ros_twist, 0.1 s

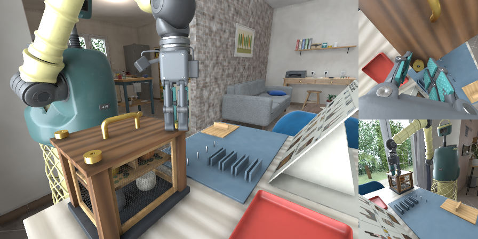R 770 -218 211, 0 0 -100, -43 90 0, 40. Base. Camera 970 -546 328, -49 82 -29, 86 50 -3

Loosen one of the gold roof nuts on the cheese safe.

twist: {linear: {x: 0.003, y: -0.001, z: 0.005}, angular: {x: 0.00, y: 0.00, z: 0.00}}
gripper: {position: 0.012}
cmd_vel: {linear: {x: 0.000, y: 0.000}, angular: {z: 0.00}}
